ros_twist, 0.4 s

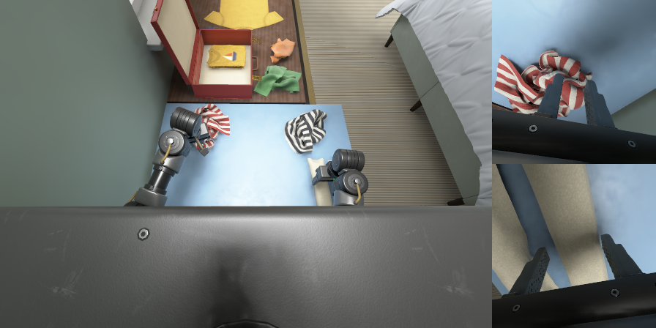R 373 -318 839, 1 0 -100, 0 100 0, 69. L 517 195 913, 22 8 -97, -35 94 0, 28. Base. Head 0 66. Camera 109 -1 1617, 41 0 -91, 0 -100 0

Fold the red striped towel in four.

right_twist: {linear: {x: -0.002, y: 0.007, z: 0.092}, angular: {x: 0.00, y: -0.13, z: 0.00}}
right_gripper: {position: 0.069}
left_twist: {linear: {x: 0.101, y: -0.139, z: -0.025}, angular: {x: 0.05, y: -0.13, z: 0.03}}
left_gripper: {position: 0.028}
cmd_vel: {linear: {x: 0.000, y: 0.000}, angular: {z: 0.000}}
head: {pan: 0.00, tilt: 0.00}
